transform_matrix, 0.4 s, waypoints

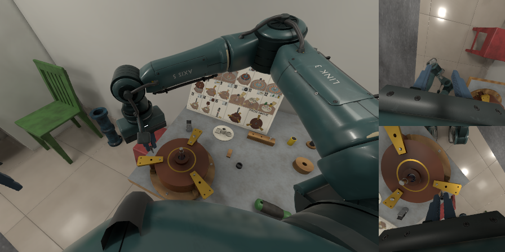R 394 6 147, 0 -1 -100, -26 96 -1, 9. L 331 328 182, 1 0 -100, 70 -71 1, 46. Base. Head -18 46. Camera 106 -25 504, 66 -22 -72, -32 -95 0
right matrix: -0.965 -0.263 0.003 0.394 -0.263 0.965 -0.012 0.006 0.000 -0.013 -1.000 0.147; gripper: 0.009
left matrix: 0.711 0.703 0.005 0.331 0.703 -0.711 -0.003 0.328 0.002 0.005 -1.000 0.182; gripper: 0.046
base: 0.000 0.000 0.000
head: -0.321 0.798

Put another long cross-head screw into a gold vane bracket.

right matrix: -0.962 -0.273 0.005 0.392 -0.273 0.962 -0.007 0.018 -0.003 -0.008 -1.000 0.128; gripper: 0.000
left matrix: 0.711 0.703 0.005 0.331 0.703 -0.711 -0.003 0.327 0.002 0.006 -1.000 0.182
